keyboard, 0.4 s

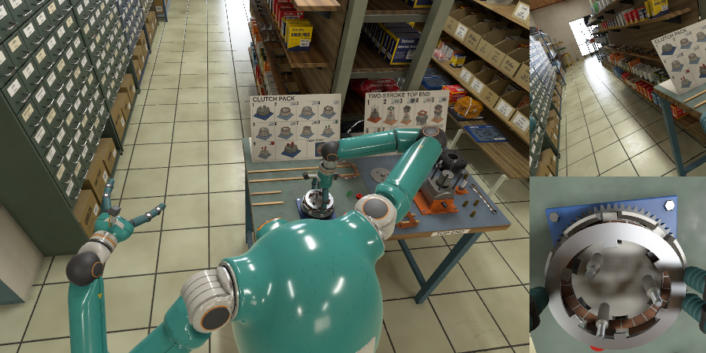R 246 924 839, -2 100 0, -8 0 100, 103, tips 0 -63 145, 12 58 146, -12 58 146. L -333 674 598, 18 7 98, 92 36 -19, 126, tips 0 75 145, 12 -74 147, -12 -74 147. Base. Camera 1011, 3 70 72, 100 -4 0

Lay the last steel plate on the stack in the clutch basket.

R> f2 z15 thumb 0 -8 0 index 0 10 0 middle 0 10 0
